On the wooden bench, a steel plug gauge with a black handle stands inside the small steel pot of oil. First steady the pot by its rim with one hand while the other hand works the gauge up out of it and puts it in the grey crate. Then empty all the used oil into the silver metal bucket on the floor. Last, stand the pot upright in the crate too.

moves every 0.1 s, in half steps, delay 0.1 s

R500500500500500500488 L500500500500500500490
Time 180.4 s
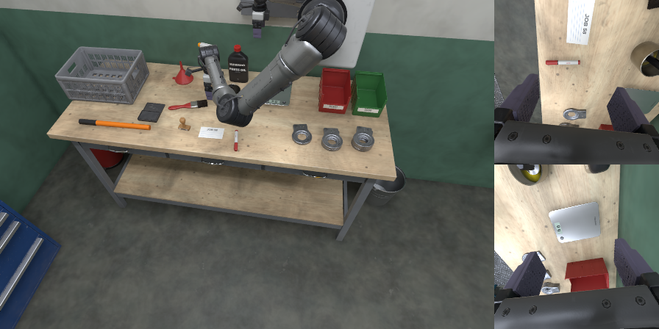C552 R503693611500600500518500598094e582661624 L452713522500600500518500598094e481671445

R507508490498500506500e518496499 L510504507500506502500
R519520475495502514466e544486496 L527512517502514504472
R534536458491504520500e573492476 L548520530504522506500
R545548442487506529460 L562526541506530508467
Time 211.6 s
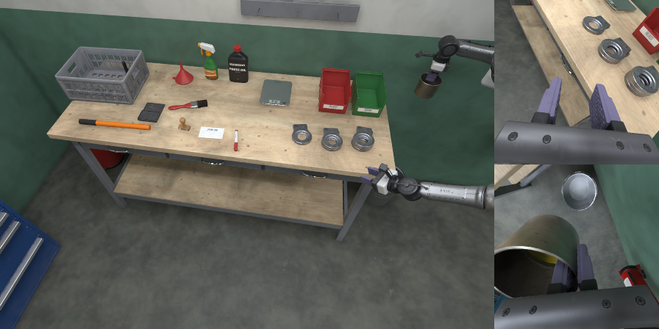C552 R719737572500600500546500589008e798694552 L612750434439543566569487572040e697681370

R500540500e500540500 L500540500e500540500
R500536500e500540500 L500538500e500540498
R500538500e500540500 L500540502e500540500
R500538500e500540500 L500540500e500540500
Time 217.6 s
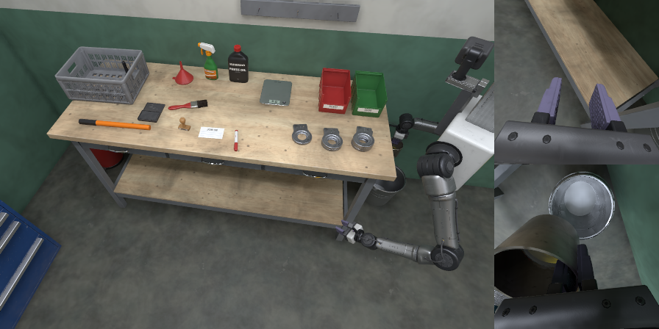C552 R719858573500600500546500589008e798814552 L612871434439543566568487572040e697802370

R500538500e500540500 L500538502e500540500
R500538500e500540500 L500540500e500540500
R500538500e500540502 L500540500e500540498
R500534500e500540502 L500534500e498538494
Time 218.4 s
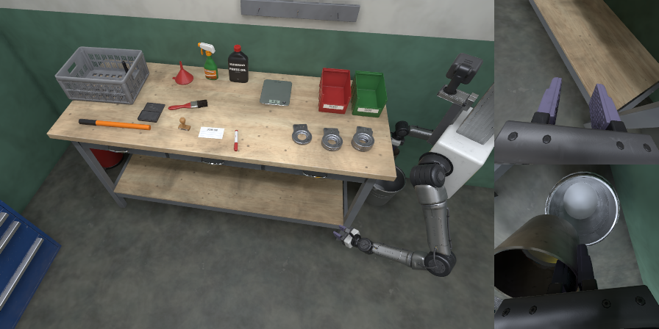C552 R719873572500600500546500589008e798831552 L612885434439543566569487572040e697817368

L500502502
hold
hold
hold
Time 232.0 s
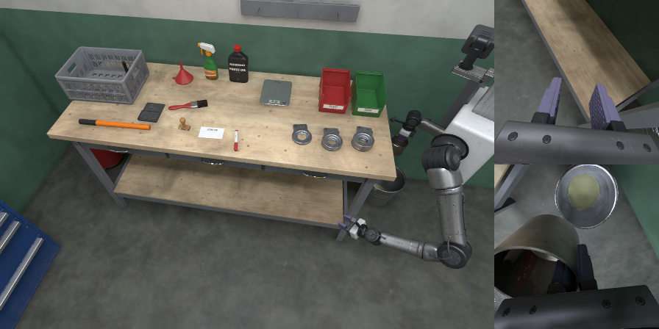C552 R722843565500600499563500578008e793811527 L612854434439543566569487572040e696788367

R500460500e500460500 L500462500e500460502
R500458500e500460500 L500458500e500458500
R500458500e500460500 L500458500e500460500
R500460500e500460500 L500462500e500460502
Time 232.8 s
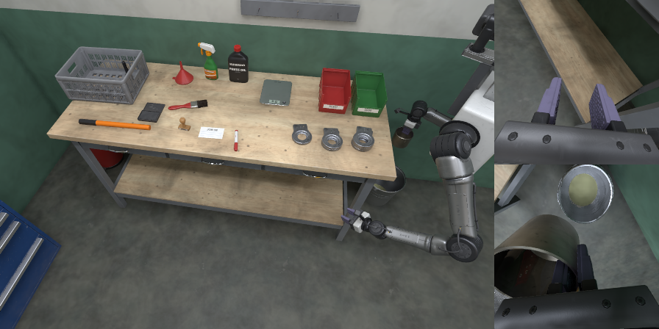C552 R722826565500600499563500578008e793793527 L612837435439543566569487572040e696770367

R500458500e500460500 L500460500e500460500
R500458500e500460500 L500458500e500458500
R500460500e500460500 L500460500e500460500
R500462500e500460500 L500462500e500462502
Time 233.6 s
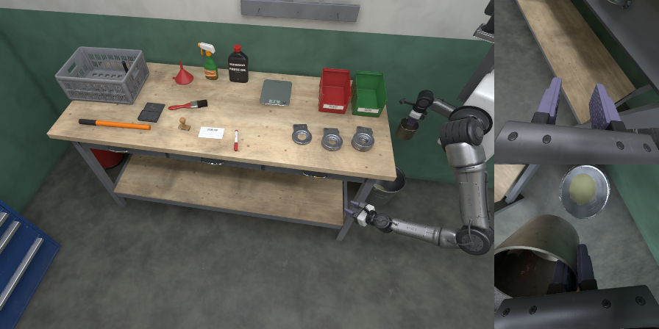C552 R722807565500600499563500578008e793775527 L612818435439543566568487572040e696753367

R500462500e500460500 L500462500e500460502
R500466500e500460498 L500466500e500464504
R500472500e500462498 L500474500e502470508
R500480500e500474498 L500482500e502480506
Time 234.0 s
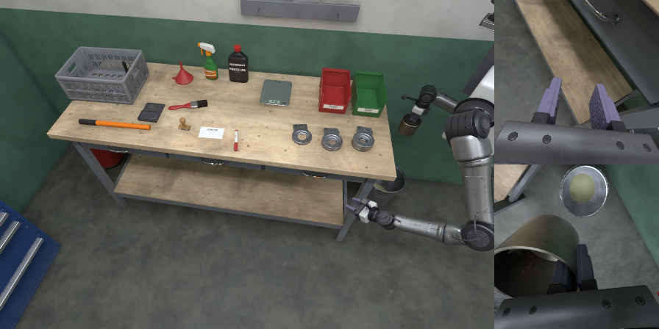C552 R722800565500600500563500578008e793767527 L612811435439543567569487572040e697744368

R500490500e500488500 L500490500e500490502
hold
hold
hold
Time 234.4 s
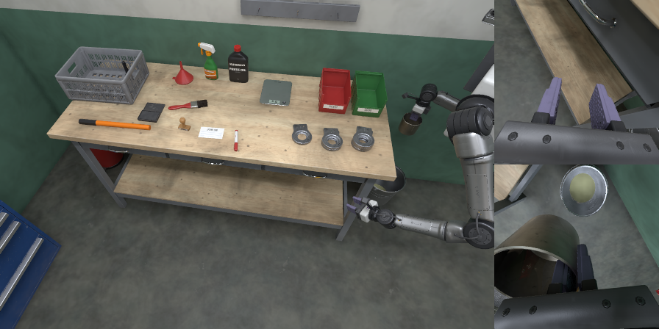C552 R722798565500600499563500578008e793763526 L612809434439543566568487572040e697741369

hold
R500496500 L500498502
R500492500e500492500 L500492500e500492500
R500484500e500484500 L500484500e500484500
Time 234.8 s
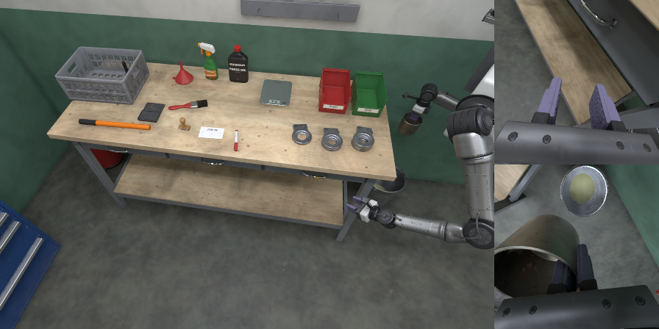C552 R722798565500600499563500578008e793763527 L612809435439543566568487572040e697741369

R500476500e500476500 L500476500e500476500
R500468500e500468500 L500470500e500468500
R500460500e500462500 L500462500e500460500
R500454500e500460500 L500454500e500456498
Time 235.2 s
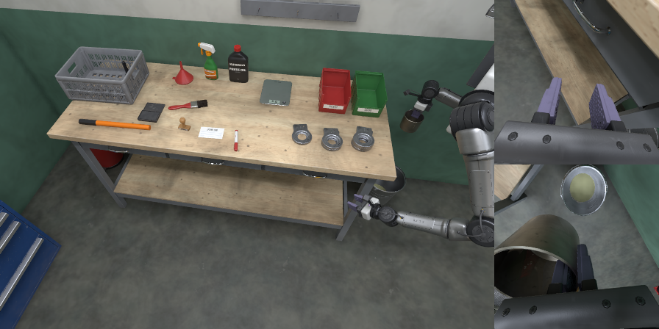C552 R722792565500600499563500578008e793758527 L612803434439543566568487572040e697736368

R500448500e498460502 L500448500e498452492
R500450500e498460502 L500450500e498454494
R500456500e500460502 L500458500e500460500
R500460502e500460500 L500462500e500462502
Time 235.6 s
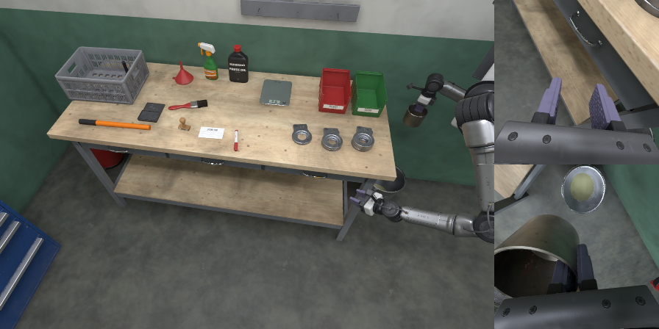C552 R722781565500600499563500578008e793749527 L612792434439543566568487572040e696726367

R500460502e500460500 L500460500e500460500
R498458500e500460500 L500458500e500460500
R500460498e500460500 L500460500e500460502
R500458500e500460500 L500460500e500460500
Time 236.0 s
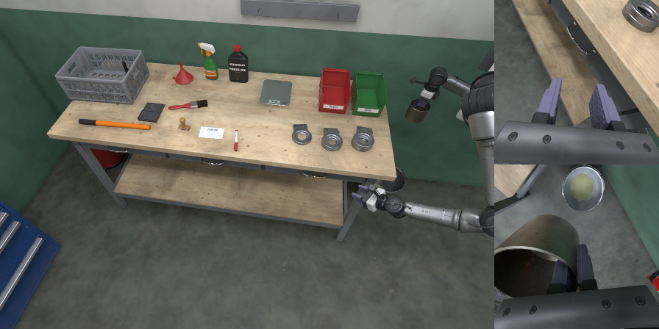C552 R722772565500600499563500578008e793740527 L612783434439543566569487572040e696717367

R500460500e500460500 L500462500e500460500
R500460500e500460500 L500462500e500460502
R500458500e500460500 L500460502e500460500
R500458500e500460500 L500458500e500460500
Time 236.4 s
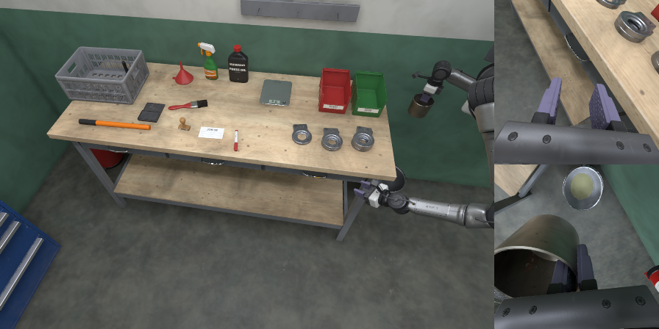C552 R722763565500600499563500578008e793731527 L612774435439543566569487572040e696708367

R500460500e500460500 L500460500e500460500
R500462500e500460500 L500462500e500462502
R500458500e500460500 L500460500e500460500
R500460500e500460500 L500460500e500460500
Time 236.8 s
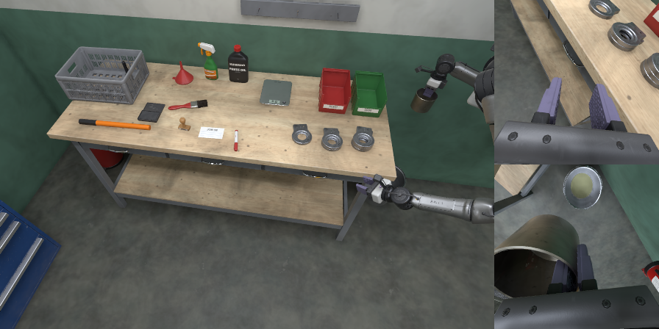C552 R722754565500600499563500578008e793722527 L612765435439543566569487572040e696700367

R500460500e500460500 L500460500e500460500
R500460500e500460500 L500462500e500460502
R500460500e500460500 L500462500e500460502
R500460500e500460500 L500460500e500460500
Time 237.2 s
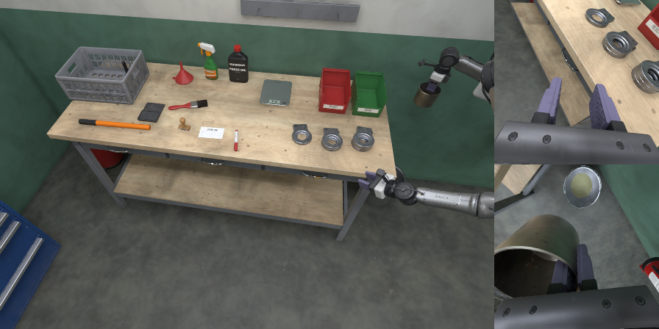C552 R722746565500600499563500578008e793713527 L612757435439543566569487572040e696691367

R500460500e500460500 L500460500e500460500
R500458500e500460500 L500460500e500460500
R500458500e500460500 L500460500e500460500
R500458500e500460500 L500458500e500460500
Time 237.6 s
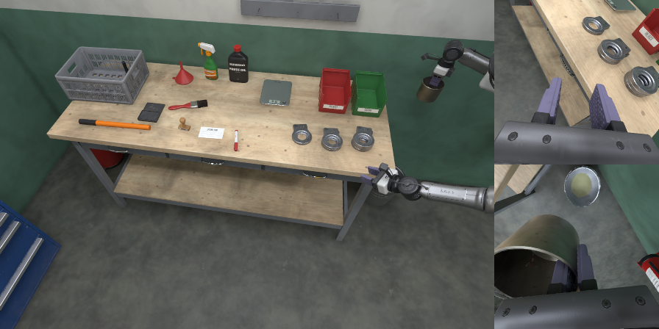C552 R722737565500600499563500578008e793704527 L612748435439543566569487572040e696682367

R500460500e500460500 L500460500e500460500
R500458500e500460500 L500460500e500460500
R500462500e500460500 L500462500e500462502
R500468500e500460498 L500468500e502466506
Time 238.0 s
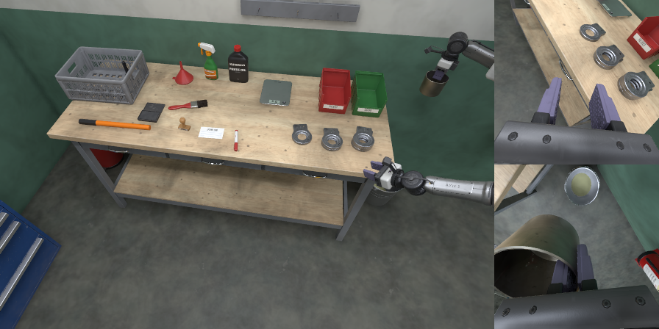C552 R722728565500600499563500578008e793696527 L612739434439543566569487572040e696673367

R500476500e500464498 L500476500e503472510
R500484500e500478498 L500486500e500484506
Re500494500 L500494502
hold
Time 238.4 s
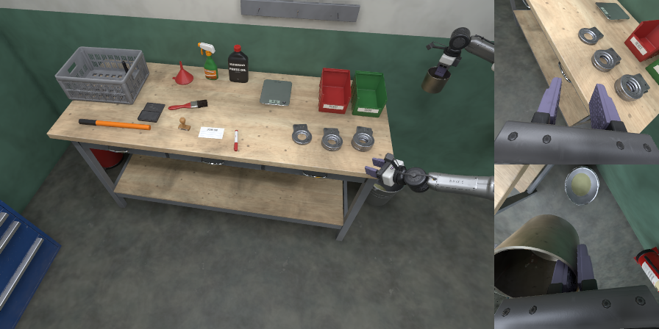C552 R722724565500600499563500578008e793688526 L612735434439543566568487572040e697667369

hold
hold
hold
B501501501
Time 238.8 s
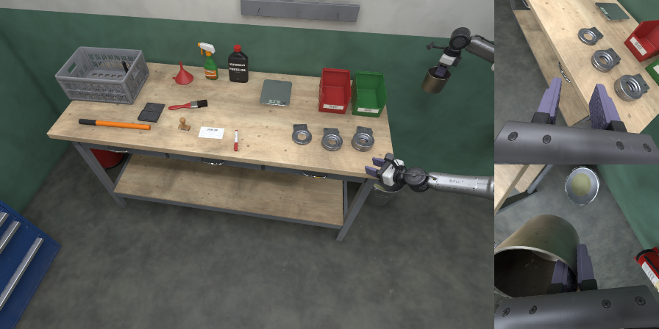C552 R722723565500600499563500578008e793688526 L612734435439543566568487572040e697667369

B503502502
B506504504
B509506506
B511507507
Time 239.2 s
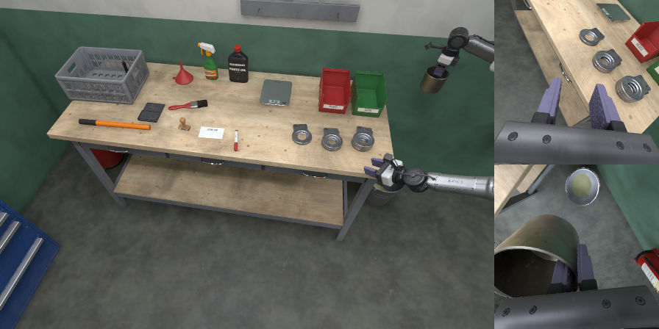C552 R720723565500600500562500578008e791688527 L611734434438543566568487572040e696667369

B513508509
B516510511
B519512512
B522513514
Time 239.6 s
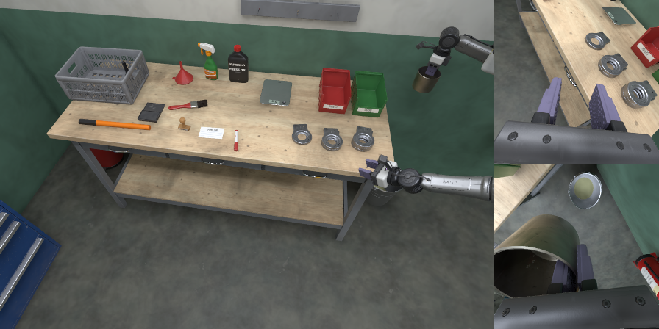C552 R709723566500600499559500580008e783688530 L604734432436543564566487574040e692667369

B524514515
B526516517
B529517518
B533517520
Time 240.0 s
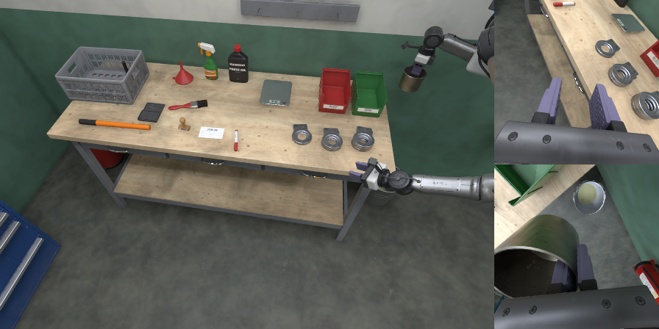C552 R694723568500600499556500583008e768688535 L595734429434543561563487577040e685667370

R498498502 B535518521
B538520523
B541520524
B544520525
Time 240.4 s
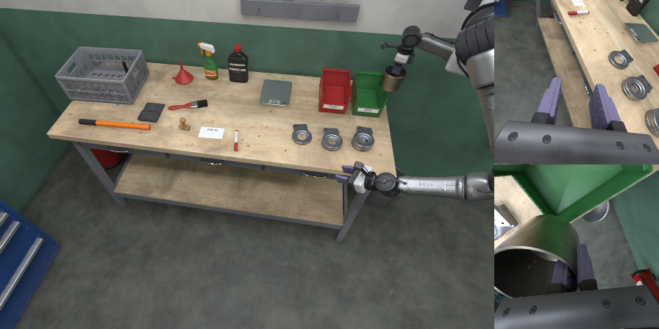C552 R671723569500600499551500586008e746688542 L581734425430543557557487581040e674667372

B547521527
B549521528
B552520529
B555520529
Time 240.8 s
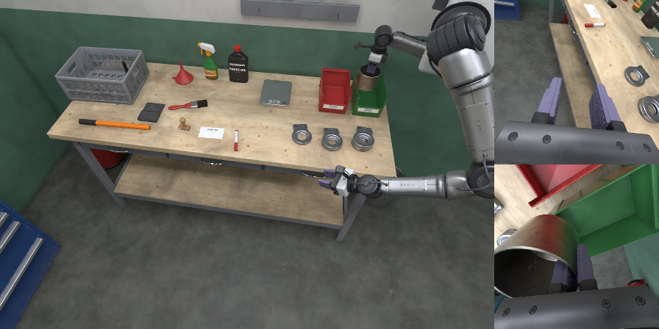C552 R641723571500600499543500590008e719689550 L563734420425543551551487585040e661667374

B558520530
B560519531
B562518532
B565517533
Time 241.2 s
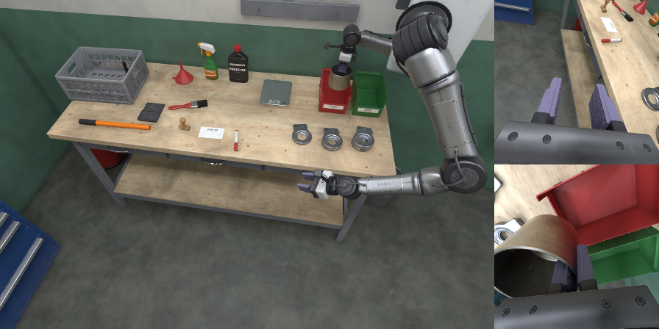C552 R601723573500600500534500594008e686689559 L540734414420543543541487590040e644667379

B567516534
B569515535
B570513535
B572511535
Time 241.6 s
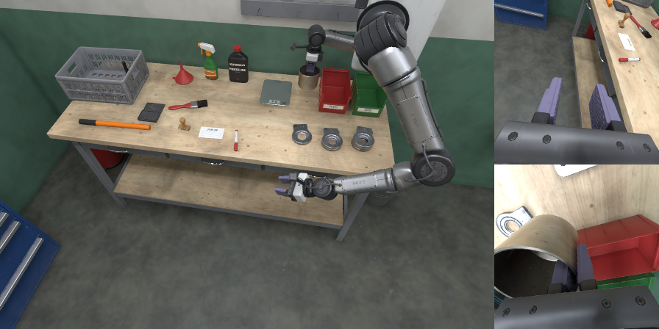C552 R562723574500600500524500597008e647689568 L518734409416543534532487594040e625667385

L500500500 B573509535
B574507536
B574506536
B575504536
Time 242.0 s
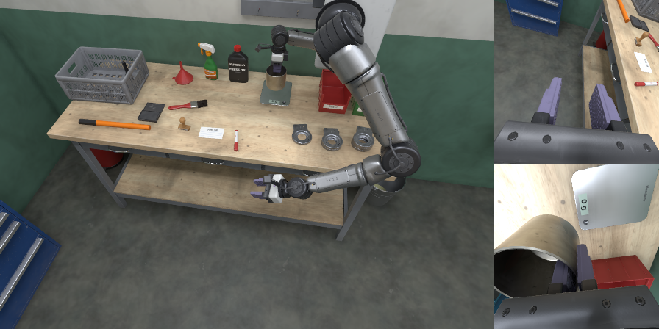C552 R520723574500600500513500599008e606689577 L495734406413543525521487597040e604667392

B576501536
B575499536
B574497536
B574495536
